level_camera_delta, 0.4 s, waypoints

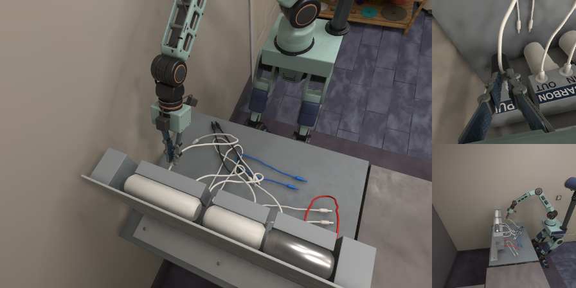R -232 705 346, -19 89 -41, 90 0 -43, 12. Base. Camera 948, -12 87 47, 99 14 0

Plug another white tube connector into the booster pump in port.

R490525474499500501488 B500500500
